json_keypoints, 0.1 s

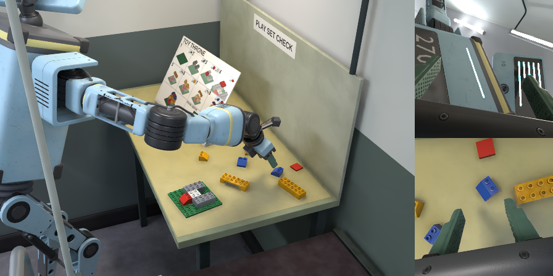R 496 -630 76, 51 -10 -86, -23 -97 -2, 54. L 233 109 240, -4 -82 57, 63 42 65, 110. Base. Camera -590 -1353 987, 62 57 -54, 67 -74 0
{"right": {"points": [435.2, -618.2, 178.6, 504.7, -594.2, 76.7, 487.3, -666.3, 74.8]}, "left": {"points": [238.0, 207.3, 171.6, 274.0, 135.9, 282.2, 191.9, 81.5, 197.4]}, "base": [0.0, 0.0, 0.000]}

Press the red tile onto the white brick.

{"right": {"points": [473.9, -635.3, 167.7, 552.8, -613.6, 72.4, 536.1, -685.9, 71.0]}, "left": {"points": [238.2, 207.1, 171.8, 274.1, 135.8, 282.4, 192.0, 81.3, 197.6]}}
